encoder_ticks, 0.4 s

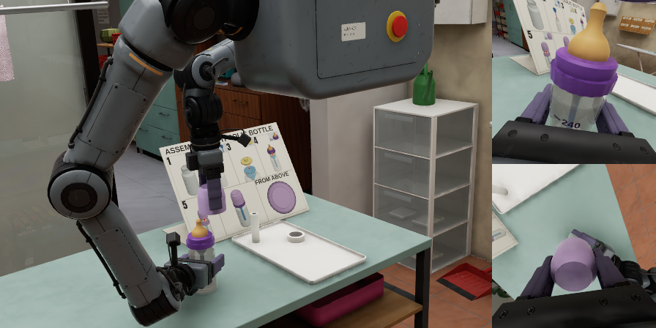R joints 82 -1 -110 96 -71 -9 114, 344 54 220, -1 -1 -100, -96 29 0, 62. L joints 29 30 -120 64 59 17 -119, 365 70 67, 57 -81 -14, -82 -58 0, 65. Torso joints 655. Base. Camera -696 661 654, 79 -54 -28, -58 -81 -6
2985,2036,797,3138,1235,1943,3340,62,2381,2389,688,2780,2720,2246,695,65,655,0,0,2048

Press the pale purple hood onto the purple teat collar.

2938,1971,770,3008,1274,1941,3266,52,2380,2389,689,2779,2720,2247,696,55,655,0,0,2048
